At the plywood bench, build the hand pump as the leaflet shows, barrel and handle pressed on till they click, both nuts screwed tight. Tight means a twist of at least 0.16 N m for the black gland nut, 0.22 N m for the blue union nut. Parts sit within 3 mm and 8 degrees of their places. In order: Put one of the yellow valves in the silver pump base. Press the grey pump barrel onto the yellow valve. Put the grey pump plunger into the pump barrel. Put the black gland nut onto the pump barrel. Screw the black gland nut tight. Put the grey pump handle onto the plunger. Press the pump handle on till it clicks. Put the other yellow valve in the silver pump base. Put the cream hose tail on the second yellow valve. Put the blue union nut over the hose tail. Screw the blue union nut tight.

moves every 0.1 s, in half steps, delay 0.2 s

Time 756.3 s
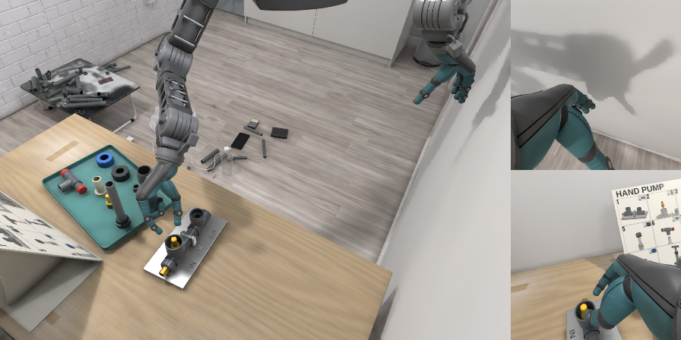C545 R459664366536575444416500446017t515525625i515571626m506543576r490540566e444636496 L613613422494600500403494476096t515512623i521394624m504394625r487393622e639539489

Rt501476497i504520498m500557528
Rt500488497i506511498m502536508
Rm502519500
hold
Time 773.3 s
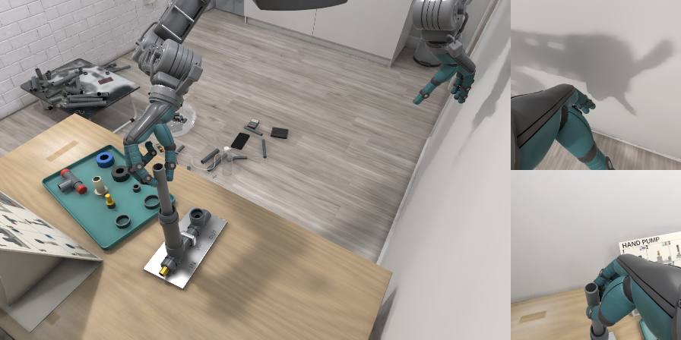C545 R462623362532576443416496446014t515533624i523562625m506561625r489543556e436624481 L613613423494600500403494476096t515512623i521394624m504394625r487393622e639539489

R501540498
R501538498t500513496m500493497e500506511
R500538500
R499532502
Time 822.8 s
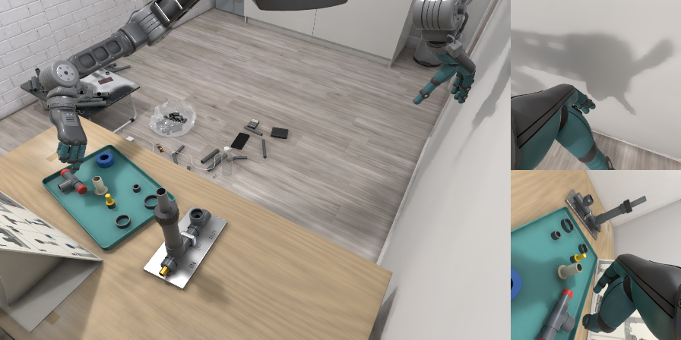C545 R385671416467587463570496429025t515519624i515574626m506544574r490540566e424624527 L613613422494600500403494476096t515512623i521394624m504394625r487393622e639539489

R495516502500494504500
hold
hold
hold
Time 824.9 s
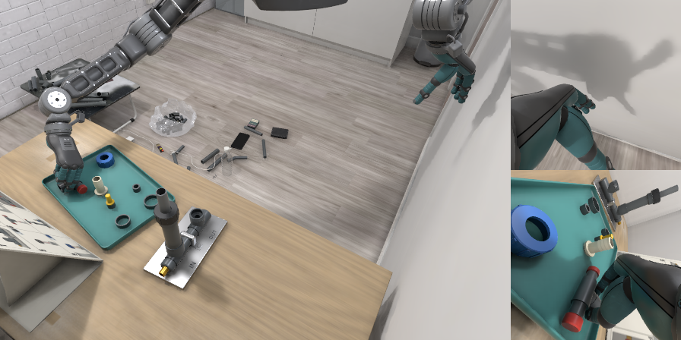C545 R378687413465585461575500433010t515529624i516563625m506544568r490540560e425626516 L613613422494600500403494476096t515512623i521394624m504394625r487393622e639539489

R500472500501502498500
R503448499500502496500t504531487i506468485m500500497
R507432494496506485500t504530488i506469486r499501499
R518430488494512473500t504529489i506470487m500501498
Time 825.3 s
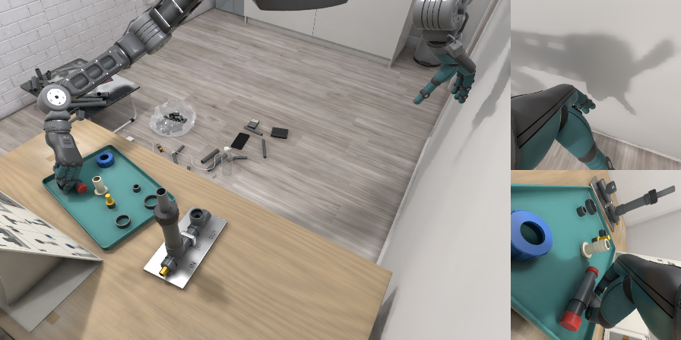C545 R378684413465585461574500433010t515529624i515563626m506544565r490541557e425625516 L613613422494600500403494476096t515512623i521394624m504394625r487393622e639539489

R529434480493516466500t503528489i506471487r500501499
R537440475494516464500t502527490i505471488r500501499
R542444470495514463500i505472488
R544448469497514463500
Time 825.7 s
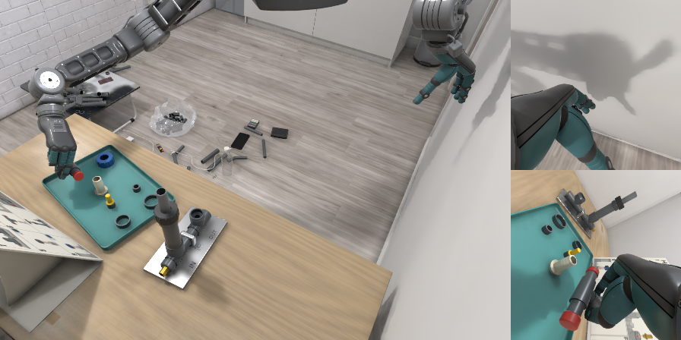C545 R383670410478589460566483427011t516529624i515563626m507545563r490542556e424624518 L613613422494600500403494476096t515512623i521394624m504394625r487393622e639539489

R545450467498516464500t503526490
R547454468498516464500
R550456467498516464500
R550458465500516465500t506528490i503470487e504504491
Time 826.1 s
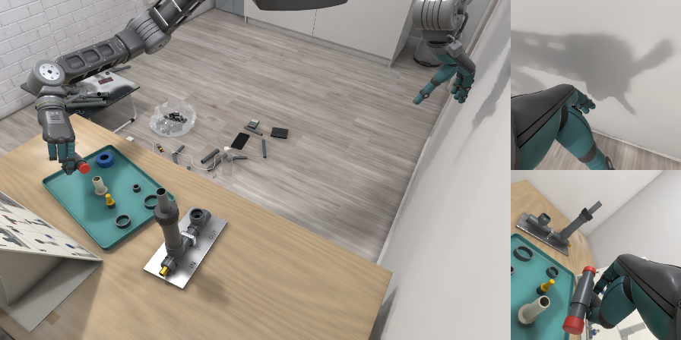C545 R393659403498591460551466421010t514529624i518563626m506545563r490543556e425625516 L613613422494600500403494476096t515512623i521394624m504394625r487393622e639539489

R551460464502516466500t506529489i503470486
R551460464502516466500
R551460464502516466500
R553464464505516465500
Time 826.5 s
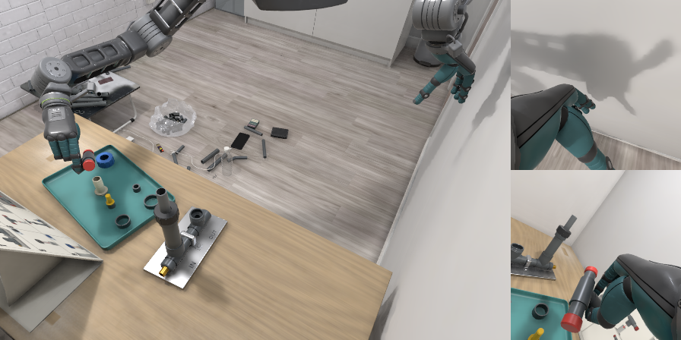C545 R405650396516590459531456416011t515528624i516563626m506545563r490543556e426626514 L613613422494600500403494476096t515512623i521394624m504394625r487393622e639539489

R553466464505516465500t505530488i505469486
R554464463505516465500
R554466463507516464500
R556466462509514465500t503531488
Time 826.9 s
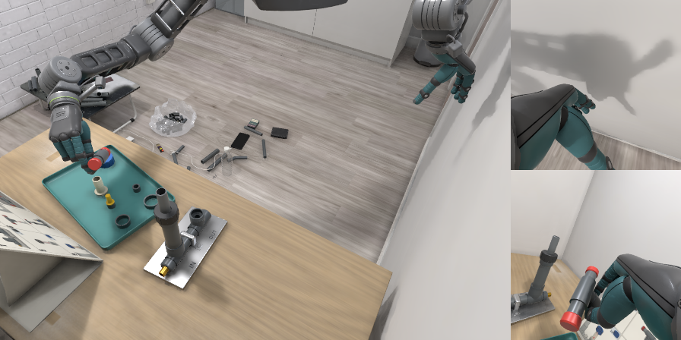C545 R417642388534585459509454412011t516528624i515563626m506545563r490543556e428628511 L613613422494600500403494476096t515512623i521394624m504394625r487393622e639539489

R555468461509514465500
R556468462508514466500
R556470462511514465500
R557472460513514466500
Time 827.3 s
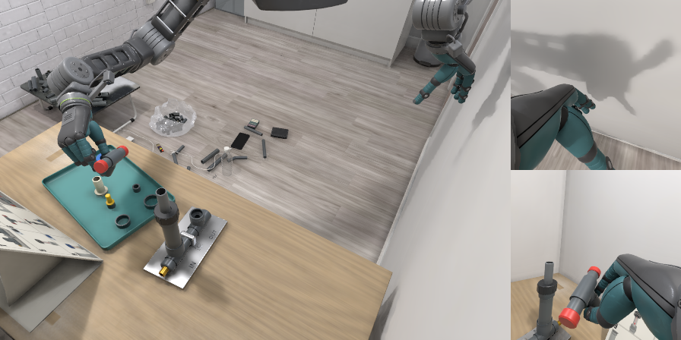C545 R429635380550576460488460409011t517528624i515563626m507545563r490543556e429628506 L613613422494600500403494476096t515512623i521394624m504394625r487393622e639539489

R557472460513514466500
R559474461513512466500t501530488
R561478461515510465500
R562480460515510465500
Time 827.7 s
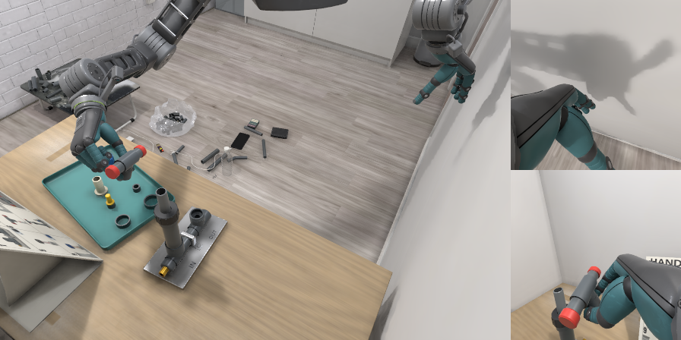C545 R442628371564566461471473408011t517528624i515563626m507545563r490543556e431628499 L613613422494600500403494476096t515512623i521394624m504394625r487393622e639539489

R559482461515510467500
R555490465515510472500
R542502475512506479500
R529510484509504484500
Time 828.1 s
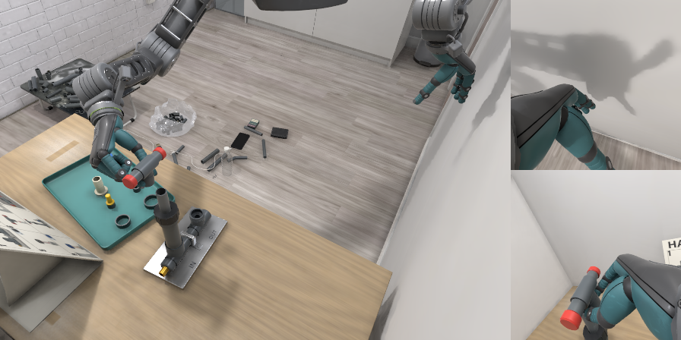C545 R455624363576553463460492409011t516528624i515563626m507545563r490543556e435629491 L613613422494600500403494476096t515512623i521394624m504394625r487393622e639539489

R514508493
hold
R497500501500500500500
hold
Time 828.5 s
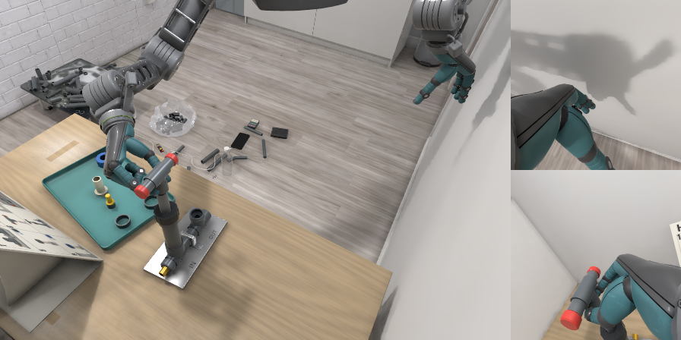C545 R461625360580548463458501409011t516528624i515563626m507545563r490543556e439630487 L613613422494600500403494476096t515512623i521394624m504394625r487393622e639539489

hold
R499502502498500504500
R498506505498500505500
R498508505
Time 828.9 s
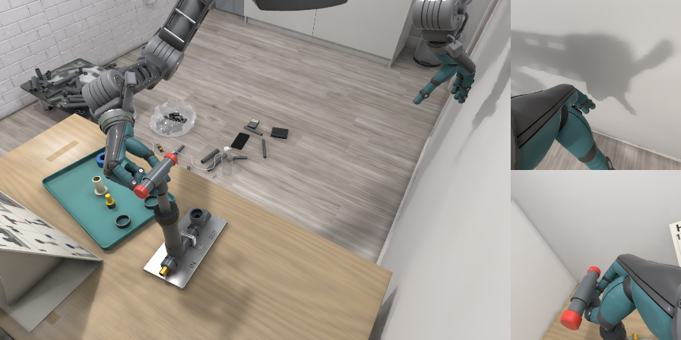C545 R460625360580548463458501409011t516528624i515563626m507545563r490543556e439630487 L613613422494600500403494476096t515512623i521394624m504394625r487393622e639539489

R499510502499500502500
R500510500
R500512500
R500512500
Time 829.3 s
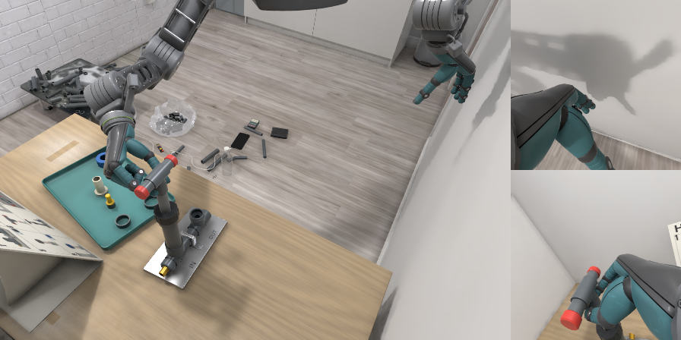C545 R460627361578550463458499409011t516528624i515563626m507545563r490543556e439630488 L613613422494600500403494476096t515512623i521394624m504394625r487393622e639539489

R500512500
R500512500
R500512500
R500512500
